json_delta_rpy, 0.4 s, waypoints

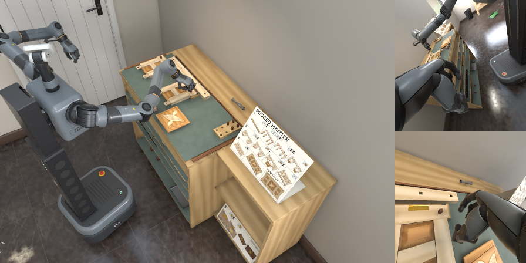R 739 -229 928, 2 2 -100, 58 -82 0, 19, tips 17 22 111, 26 72 114, 6 43 80, -13 40 67. L 368 452 1004, 0 0 -100, -17 99 0, 20, tips 17 -21 107, 26 -72 109, 6 -44 75, -13 -40 67. Base. Camera -309 -1322 2294, 47 45 -76, 69 -72 0

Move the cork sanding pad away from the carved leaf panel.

{"right": {"position": {"x": 0.1, "y": -0.2, "z": -0.1}, "grip": 1.00, "thumb": {"thumb_x": -0.4, "thumb_y": -34.9, "thumb_z": 10.3}, "index": {"index_x": 3.3, "index_y": 34.3, "index_z": 8.7}, "middle": {"middle_x": 0.0, "middle_y": 60.2, "middle_z": 45.2}, "ring": {"ring_x": 0.0, "ring_y": 0.0, "ring_z": 0.1}}, "left": {"position": {"x": 0.1, "y": -0.2, "z": 0.1}, "thumb": {"thumb_x": 0.0, "thumb_y": -0.2, "thumb_z": -0.1}, "index": {"index_x": -0.4, "index_y": 0.8, "index_z": -0.1}, "middle": {"middle_x": 0.0, "middle_y": 0.6, "middle_z": -0.1}, "ring": {"ring_x": 0.0, "ring_y": -0.5, "ring_z": -0.1}}}
